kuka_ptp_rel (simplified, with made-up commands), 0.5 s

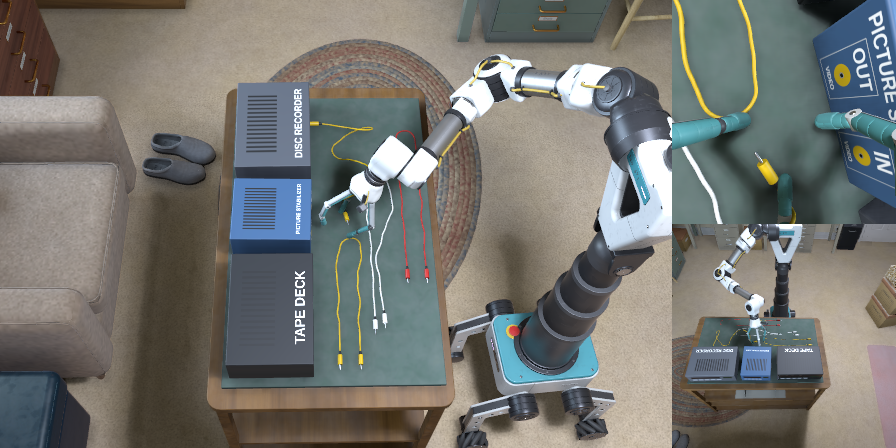R joints 35 47 -57 106 37 -69 103, 623 -239 31, 42 7 -90, 58 -79 21, 73, tips 0 -44 197, 36 21 197, -37 23 198. Torso joints 435. Base. Camera 778 775 1785, -7 -50 -86, -99 11 2

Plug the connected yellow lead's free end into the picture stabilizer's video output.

PTP_REL {A1 2.15, A2 3.72, A3 -1.01, A4 -0.15, A5 10.61, A6 4.67, A7 -18.81}
GRIP(90.8)
SET_thumb({thumb_x 0.0, thumb_y 1.2, thumb_z 0.3})
SET_middle({middle_x 1.7, middle_y -2.8, middle_z -0.7})
